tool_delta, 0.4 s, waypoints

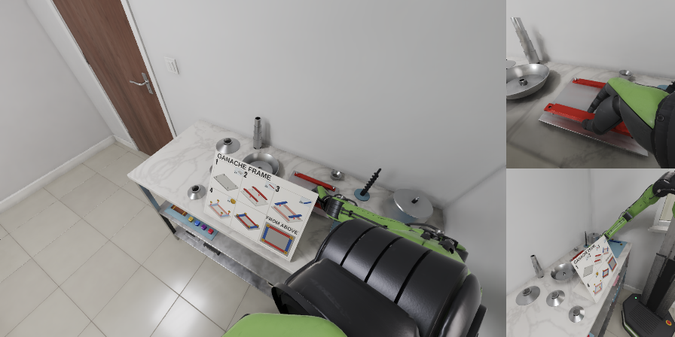R 242 760 498, -47 85 25, 49 1 87, 6, tips 16 32 124, 15 61 125, 7 45 63, -11 43 56. Base. Head -38 48. Camera 805, 0 74 67, 100 0 0

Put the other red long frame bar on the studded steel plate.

R496500506500500500494t502520493i503481493m500500500r500500500
